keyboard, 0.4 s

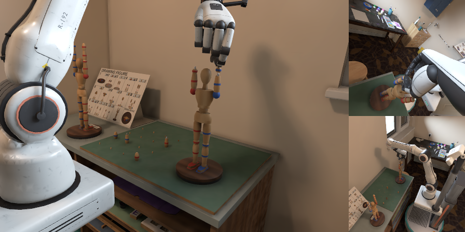R 129 64 732, -2 100 -4, 3 -4 -100, 0, tips 24 56 155, 26 75 158, 10 64 89, -14 61 80, -31 59 73. Base. Camera 435, 1 29 96, 100 -4 0

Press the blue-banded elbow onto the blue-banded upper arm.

> f6
